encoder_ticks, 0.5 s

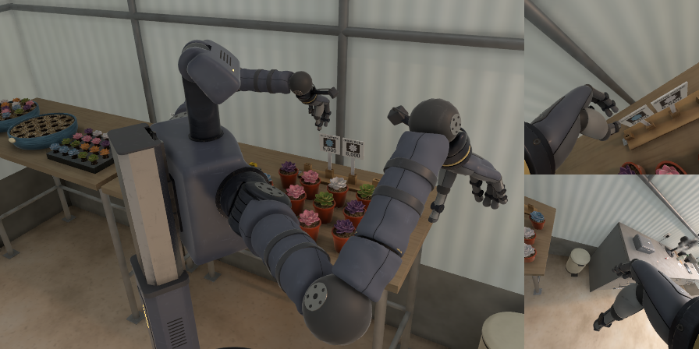R joints 62 100 -19 113 101 -92 20, 364 -450 389, 0 0 -100, 100 0 0, 96, tips 15 -12 123, 21 106 124, 4 106 125, -13 107 122, -28 104 102. L joints 104 59 -97 112 57 -87 84, 568 321 222, 8 5 -100, -84 -53 -9, 16, tips 15 -31 124, 24 -62 125, 6 -62 125, -10 -40 66, -22 -39 60. Torso joints 649. Base. Camera -246 -939 875, 36 79 -49, 89 -44 -6
2756,3191,1834,3338,3201,996,2271,96,15,-12,123,21,106,124,4,106,125,-13,107,122,-28,104,102,3236,2725,939,3317,2692,1053,3005,16,15,-31,124,24,-62,125,6,-62,125,-10,-40,66,-22,-39,60,649,0,0,2048

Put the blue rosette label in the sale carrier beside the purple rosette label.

2756,3191,1833,3336,3201,997,2270,96,15,-12,123,21,106,124,4,106,125,-13,107,122,-28,104,102,3215,2669,940,3279,2675,1056,3032,16,15,-31,124,24,-62,125,6,-62,125,-10,-40,66,-21,-39,59,649,0,0,2048
